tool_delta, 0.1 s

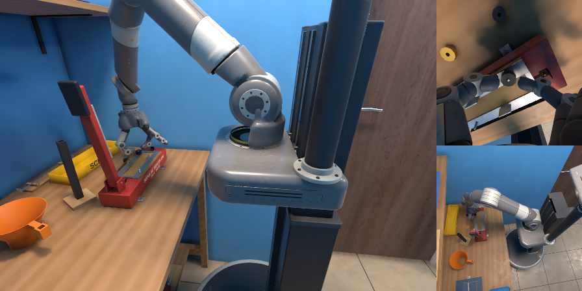R -344 426 862, 0 100 0, 69 0 73, 27, tips 0 -27 157, 30 125 157, 0 23 159, -30 120 161. Base. Camera 511, 0 43 90, 100 1 0

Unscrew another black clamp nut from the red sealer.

R500500505500500500494t500503501i500500500m500496501r500505496 B500500500
